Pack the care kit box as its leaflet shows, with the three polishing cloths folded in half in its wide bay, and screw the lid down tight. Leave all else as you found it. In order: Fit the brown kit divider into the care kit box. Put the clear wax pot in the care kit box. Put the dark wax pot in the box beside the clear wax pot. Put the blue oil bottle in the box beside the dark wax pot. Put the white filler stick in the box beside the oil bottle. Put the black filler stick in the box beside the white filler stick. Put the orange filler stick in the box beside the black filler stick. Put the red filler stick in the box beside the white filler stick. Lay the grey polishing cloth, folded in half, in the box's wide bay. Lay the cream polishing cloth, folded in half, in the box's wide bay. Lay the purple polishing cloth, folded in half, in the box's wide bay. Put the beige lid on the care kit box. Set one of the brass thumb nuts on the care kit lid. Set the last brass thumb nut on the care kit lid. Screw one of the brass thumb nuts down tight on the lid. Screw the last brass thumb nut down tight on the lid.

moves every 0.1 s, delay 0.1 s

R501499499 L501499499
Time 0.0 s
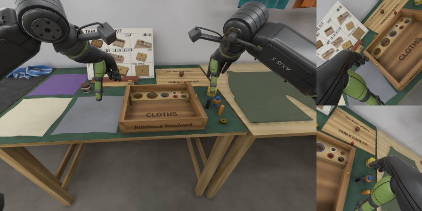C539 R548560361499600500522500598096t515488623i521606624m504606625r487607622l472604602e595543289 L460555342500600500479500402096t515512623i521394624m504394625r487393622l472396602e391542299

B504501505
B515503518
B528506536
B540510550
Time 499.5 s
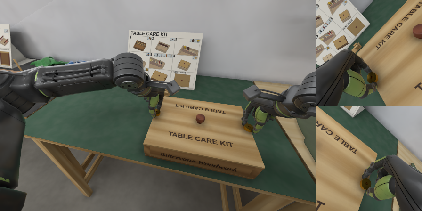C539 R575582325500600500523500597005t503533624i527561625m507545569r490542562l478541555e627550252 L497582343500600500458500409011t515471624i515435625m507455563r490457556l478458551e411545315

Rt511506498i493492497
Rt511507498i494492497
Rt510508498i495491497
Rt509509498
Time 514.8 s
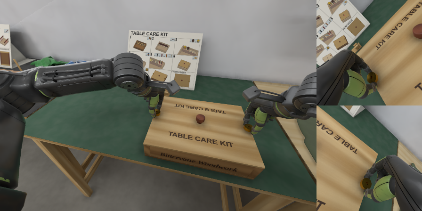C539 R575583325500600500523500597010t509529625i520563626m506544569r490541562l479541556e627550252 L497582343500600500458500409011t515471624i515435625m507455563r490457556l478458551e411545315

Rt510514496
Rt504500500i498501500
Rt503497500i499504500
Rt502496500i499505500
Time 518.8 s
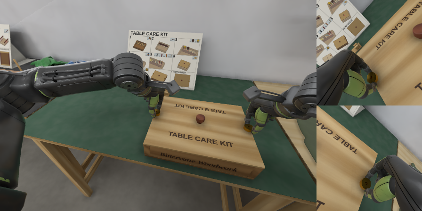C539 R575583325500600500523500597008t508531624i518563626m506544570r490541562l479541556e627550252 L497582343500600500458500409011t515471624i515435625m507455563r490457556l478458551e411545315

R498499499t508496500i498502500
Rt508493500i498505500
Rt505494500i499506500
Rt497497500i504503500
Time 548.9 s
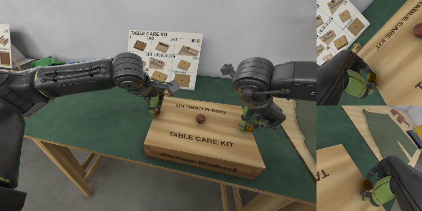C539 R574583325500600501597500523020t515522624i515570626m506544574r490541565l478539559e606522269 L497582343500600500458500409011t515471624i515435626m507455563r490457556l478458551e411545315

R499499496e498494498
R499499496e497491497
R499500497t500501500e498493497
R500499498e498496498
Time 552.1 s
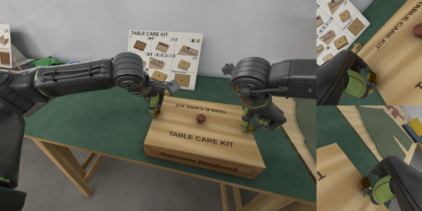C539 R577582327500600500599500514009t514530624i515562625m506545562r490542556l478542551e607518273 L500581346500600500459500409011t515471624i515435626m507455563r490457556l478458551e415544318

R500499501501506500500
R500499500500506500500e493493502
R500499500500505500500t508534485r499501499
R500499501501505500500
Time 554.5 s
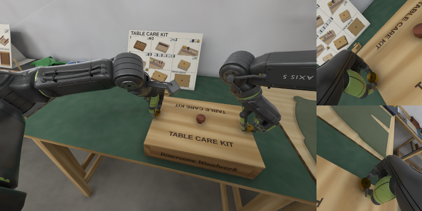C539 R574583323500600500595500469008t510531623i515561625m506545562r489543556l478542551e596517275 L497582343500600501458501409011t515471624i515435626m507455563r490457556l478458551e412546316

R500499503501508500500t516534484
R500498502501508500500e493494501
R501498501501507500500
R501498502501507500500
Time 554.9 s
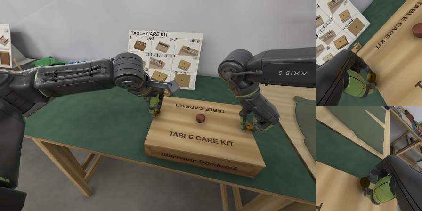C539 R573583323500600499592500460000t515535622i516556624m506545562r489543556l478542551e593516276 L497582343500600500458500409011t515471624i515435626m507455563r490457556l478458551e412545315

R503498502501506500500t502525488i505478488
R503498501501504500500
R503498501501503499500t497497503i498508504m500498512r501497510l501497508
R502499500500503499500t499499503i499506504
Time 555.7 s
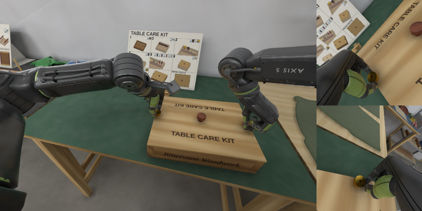C539 R574583324500600501587500451000t514540625i516554626m506543574r490540566l479539559e592516276 L498582343500600500458500409011t516471624i515435626m507455563r490457556l478458551e412545315

Rt503520492i504481492m500500497r500500497l500501498
Ri504481492l501500497
Rt504524489i505477488m500500497r500500497l501501497
R500495499t504526487i505474486m500500497r500500497l501501498
R500493498t505530484i506470482m500500497l500500498
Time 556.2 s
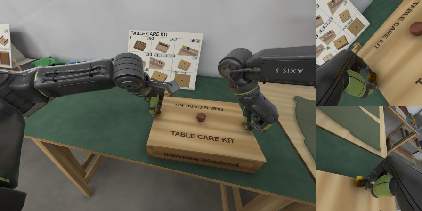C539 R574583324500600500587500451000t514543624i517551625m506543571r491540562l479539556e592516276 L497582343500600500458500409011t516471624i515435626m507455563r490457556l478458551e411545315

R499495498t506533481i507467480m500500497r500500497l500500498
R499498499t507533482m500500497l500500498
Rt507527486i506472484m500500497r499500497l500501498
R500500499t506519491i504480490m500500497r499501497l500501498 L500499499
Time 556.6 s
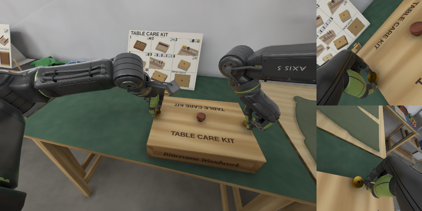C539 R574582324500600500587500451000t511545623i517550625m506543567r491540559l479540554e592515276 L497582343500600500458500409011t516471624i515435626m507455563r490457556l478458551e411545315

R500502499t505510495i503489495m500500497l500501498
R500504499t504502498i502498499m500500497r500501497l500501498
R500505499t503500499i501500500m500501498r500501499
R500506499t501500499m500501501r500502501l500500501
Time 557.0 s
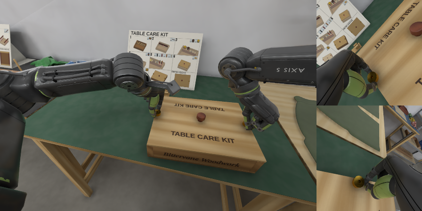C539 R574583324500600500587500451000t514542623i520551625m506543563r490541556l478541551e592516276 L497582343500600500458500409011t516471624i515435626m507455563r490457556l478458551e412545315

R500505499m500501503r500501503
R499506499m500500504r500500503l501499503
Lt498490497
Rr500500502
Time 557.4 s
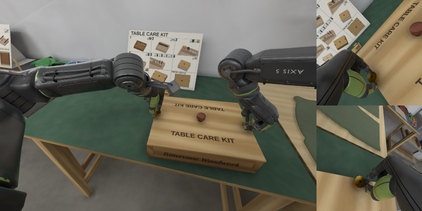C539 R574583324501600501587500451000t513540623i519551625m506544566r490542559l478541553e593516277 L498582343500600501458500409011t516471624i515435626m507455563r490457556l478458551e412546316

Rm500500501r500500501l500500501
hold
Rm500500501
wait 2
Ri500499500 Lt501493498i501507498m500500501r500500501l500500501
Rt501504500i499499500 Lt500503500i500497500m500500502r500501502
Ri499498500 Lt500505500i500495500m500500503l500501502
Ri499498499 Lr500501502
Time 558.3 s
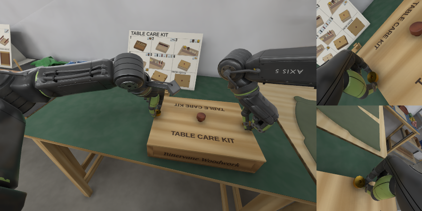C539 R574583324501600501587500451000t513540623i518550625m506544568r490542560l478540555e593516277 L498582343500600500458500409013t515472624i515433626m507455564r490458557l478458551e412546316

Rt502505499 Lt501503500i499498500m500500502r500500502l501501502
Lm500500502r500500502
Rt502504500i500497499 Lr500500502
Rm500500501r500500501l501500501 Lt501496500i500504500m500500502l500500501
Rt502505500i500496499 Lt500491499i501509499
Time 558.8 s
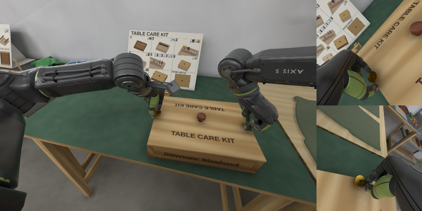C539 R574583324500600501587501451000t514542624i517551625m506544568r490542560l478540555e593516277 L498582343500600500458500409018t516475624i514430626m507456567r490458560l479459554e412546316

Rt502504500i500497499m500500502r500499502l501499502 Lt501487498i502513498r500500501l500500501
Rt502505499i500495498 Lt498489498i502512498m500500501
R501506498 Lt497490498
Rt502504499i501495499 Li503511497
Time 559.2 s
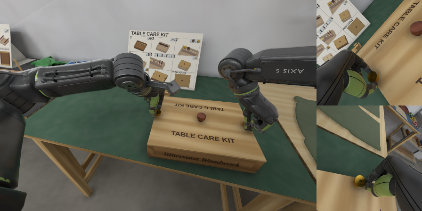C539 R574583324500600502587501451000t514542624i517552626m506544570r490541562l479539556e593516277 L498582343500600500458500409010t516470624i515434626m507456568r490458561l478459555e412546315

Rt501502500i500498500m500499501r500500501 Lt496489498i504512497m500500501
R500506498t502504499i501497499m500499502r500500502l500500501 Lt495488498i505512497
Rt502505499i501495499m500500501r500500501 Lt495487498i505513497r500500501
Rt502504499 Lt495487498i504514497l501500501
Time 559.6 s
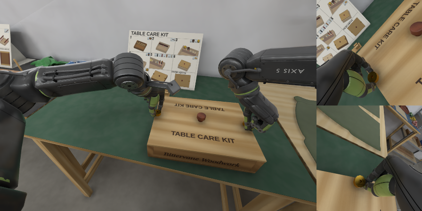C539 R574583324500600502587501451000t513542625i517552626m506543571r490541563l479539557e593516277 L498582343500600500458501409009t511469625i520434626m507456569r490458561l478459555e412545315

Lt497486498i503515497
Ri500494498r500500499l500500499 Li501515496
Rt502505498m500500499 Lt495498500i503505499
Lt494501500i503502499
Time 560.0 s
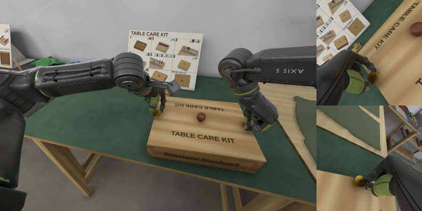C539 R574583324500600502587501451000t513542625i517552626m506544571r490541563l479539557e593516277 L498582343500600501458501409003t504464624i529437627m507456569r490458562l479459556e412545316

Lt494503499i503501499
Ri501494498m500500499r500500499l500501499 Lt498505499i500498499
Rt502506499m500500499 Lt506508500i494495500
Ri501494498m500500498r500501498 Lt514509500i487493500
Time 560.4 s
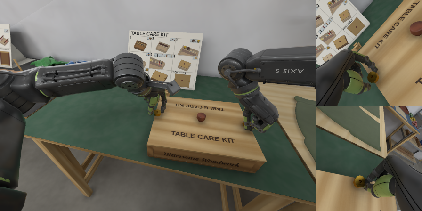C539 R574583324500600501587500451000t513542624i517552626m506544570r490541562l478540556e593516277 L498582343500600500458500409006t498467624i531436626m507456569r490458562l479459556e412546315

Rl501500499 Lt517507500i485495500
Lt512502499i489500499
Ri501494498 Lt506495499i495506499
Rm500500501r500500501 Lt502489498i500511498
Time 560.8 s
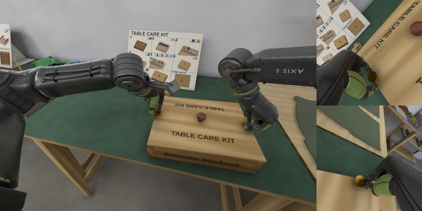C539 R574583324500600501587501451000t513543625i517553626m506544568r490542561l479540555e593516277 L498582343500600500458500409016t516474624i515431625m507456569r490458562l479459556e412546315

Rl500500501 Lt501487498i502513498
Lt498490498
Lt497490498
Lt496490498i503512497
Lt495489498i504512497
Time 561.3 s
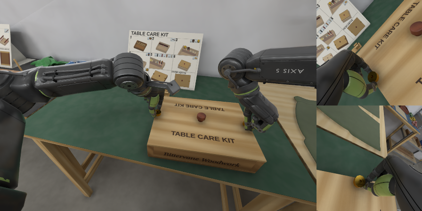C539 R574583324500600501587501451000t514543625i517553626m506544569r490541562l479540556e593516277 L498582343500600500458500409010t515470624i516434626m507456569r490458562l479459556e412545315

Lt495488498i506513497
Lt495487498i505514497
Lt496486498i504515497
Lt498487498i501516496
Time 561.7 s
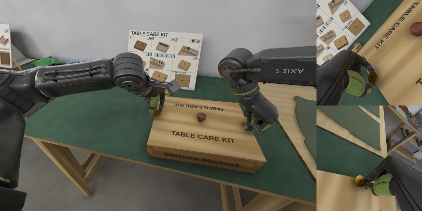C539 R574583324500600501587501451000t514543625i517553626m506544569r490541562l479540556e593516277 L498582343500600501458501409008t508468624i523434626m507456569r490458562l479459556e412545316

Lt500488498
Lt496501500i503504499
Lt494504500i504501499
Lt496505500i503500499
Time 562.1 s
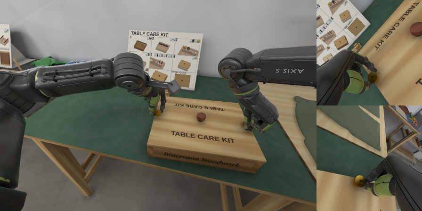C539 R574583324500600501587501451000t513543625i517553626m506544569r490541562l479540556e593516277 L498582343500600501458501409001t502463624i529437626m507456569r490458562l479459556e412545315

Lt502508500i497496499
Lt511509500i489494500
Lt516508500i484494500
Lt515504500i487498500
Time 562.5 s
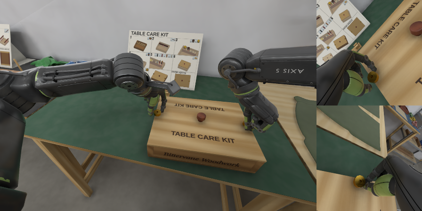C539 R574583324500600501587501451000t514543625i517553626m506544569r490541562l479540556e593516277 L498582343500600500458500409011t502470624i528434626m507456569r490458562l479459556e412546315

Lt508497499i493503499
Lt504491499i499509499
Lt501487498i501513498
Lt498489498
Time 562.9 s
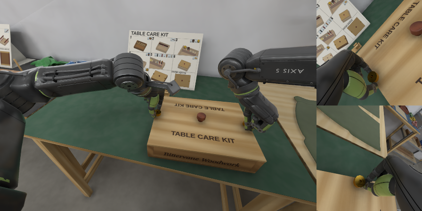C539 R574583324500600501587501451000t514543625i517553626m506544569r490541562l479540556e593516277 L498582343500600500458500409012t516472624i515433625m507456569r490458562l479459556e412546315

Lt497490498
Lt496490497i503511497
Lt496489498i505512497
Lt496489498i506512497
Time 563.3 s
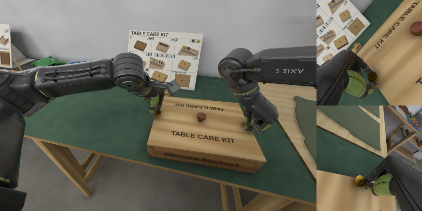C539 R574583324500600501587501451000t514543625i517553626m506544569r490541562l479540556e593516277 L498582343500600500458500409010t514470624i515434626m507456569r490458562l479459556e412545315

Lt496488498i505513497
Lt497487498i504514497
Lt498487498i502515496
Li501515496
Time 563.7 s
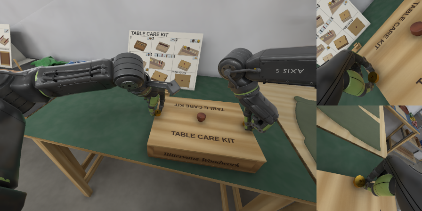C539 R574583324500600501587501451000t513543625i517553626m506544569r490541562l479540556e593516277 L498582343500600500458501409006t506466624i524435626m507456569r490458562l479459556e412545315

Lt496500500i503505499
Lt495503500i504502499
Lt495505500i503500499
Lt500507500i499497499
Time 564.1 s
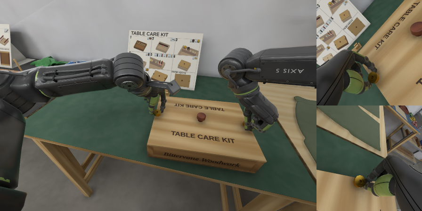C539 R574583324500600501587501451000t514543625i517553626m506544569r490541562l479540556e593516277 L498582343500600501458501409002t501463624i530438626m507456569r490458562l479459556e412545315

Lt507509501i492494500
Lt515509500i486493500
Lt516506500i485495500
Lt511500500i490501500
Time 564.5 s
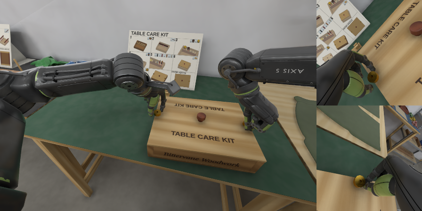C539 R574583324500600501587501451000t514543625i517553626m506544569r490541562l479540556e593516277 L498582343500600500458500409014t506472624i524432626m507456569r490458562l479459556e412546315

Lt505493499i497508499
Lt502488498i501513498
Lt498488498i502513498
hold
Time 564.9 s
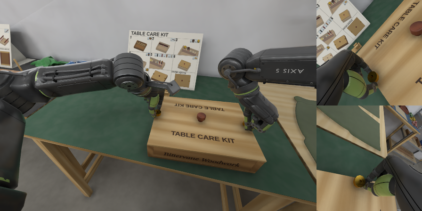C539 R574583324500600501587501451000t514543625i517553626m506544569r490541562l479540556e593516277 L498582343500600500458500409011t516471624i515434626m507456569r490458562l479459556e412546315

Lt497490497i502511497
Lt497490498i504511497
Lt496489498i505512497
Lt496488498i506512497
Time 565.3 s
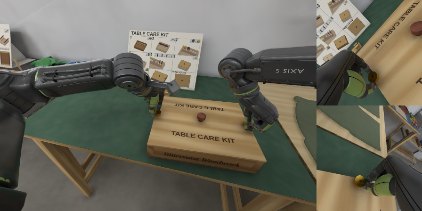C539 R574583324500600501587501451000t514543625i517553626m506544569r490541562l479540556e593516277 L498582343500600500458500409009t513470624i516435626m507456569r490458562l479459556e412546315

Lt497487498i505513497
Lt498487498i503514496
Li501515496
Lt496500500i503505499
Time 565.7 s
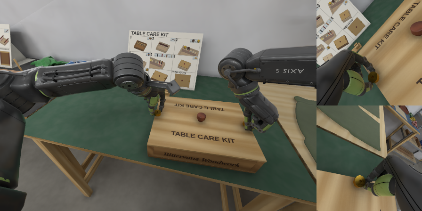C539 R574583324500600501587500451000t513543625i517553626m506544569r490541562l479540556e593516277 L498582343500600501458501409003t505464624i525436626m507456569r490458562l479459556e412546315

Lt496503500i504503499
Lt495505501i504501500
Lt498505501i501499500
Lt504507500i495495499
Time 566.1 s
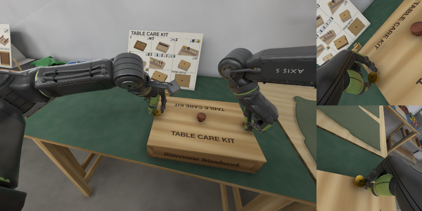C539 R574583324500600501587501451000t514543625i517553626m506544569r490541562l479540556e593516276 L498582343500600500458500409003t500465624i531438626m507456569r490458562l479459556e412546315

Lt512508500i487493500
Lt516507500i484494500
Lt513503500i488498500
Lt508496499i495505499
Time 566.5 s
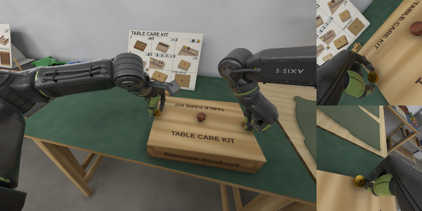C539 R574583324500600501587501451000t514543625i517553626m506544569r490541562l479540556e593516277 L498582343500600500458500409015t509473624i521431626m507456569r490458562l479459556e412546315

Lt503490498i500511498
Lt501487498i501513498
Lt498489498
Lt497490497i502511497
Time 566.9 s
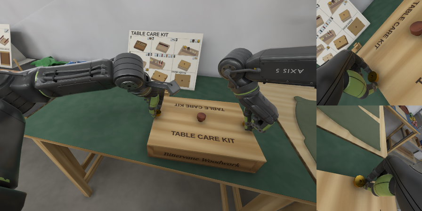C539 R574583324500600501587501451000t514543625i517553626m506544569r490541562l479540556e593516277 L498582343500600500458500409011t516471624i515434626m507456569r490458562l479459556e412546315

Lt497489497i504511497
Lt497489497i505512497
Lt496489498i505512497
Lt497488498i505513497
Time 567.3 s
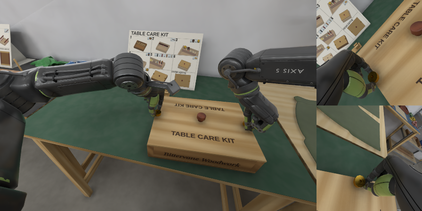C539 R574583324500600501587500451000t514543625i517553626m506544569r490541562l479540556e593516277 L498582343500600500458500409009t512469624i518435626m507456569r490458562l479459556e412546315

Lt498487499i504514497
Lt499488499i502514497
Lt501489499i500514497
Lt496501500i503504499
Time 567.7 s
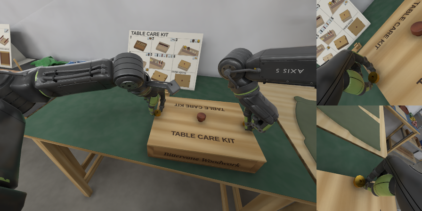C539 R574583324500600501587500451000t513543625i517553626m506544569r490541562l479540556e593516277 L498582343500600501458501409002t504464624i526437626m507456569r490458562l479459556e412545315

Lt495504500i505501499
Lt495506500i503500499
Lt501508500i498497499
Lt509509500i490494500
